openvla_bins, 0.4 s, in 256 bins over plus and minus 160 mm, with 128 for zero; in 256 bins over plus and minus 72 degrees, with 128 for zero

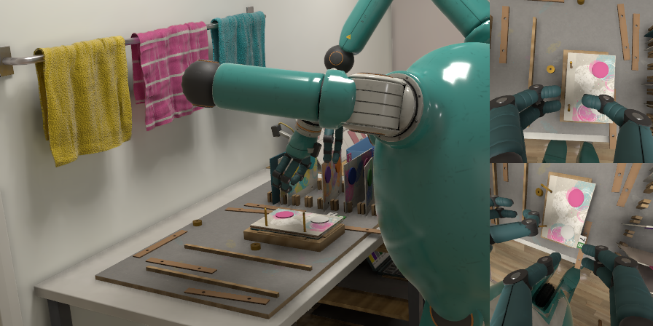R 206 -16 1770, -10 99 3, 27 -1 96, 30, tips 0 -24 145, 12 23 146, -12 23 146. L 101 56 1698, -26 86 44, 54 -25 81, 27, tips 0 23 130, 12 -21 131, -12 -21 131. Base. Camera 655, -7 -96 -26

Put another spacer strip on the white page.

158 120 146 137 98 124 39 128 132 128 128 123 128 128 124 128 160 140 141 123 130 120 55 128 128 128 128 128 128 128 128 128 128 128 128
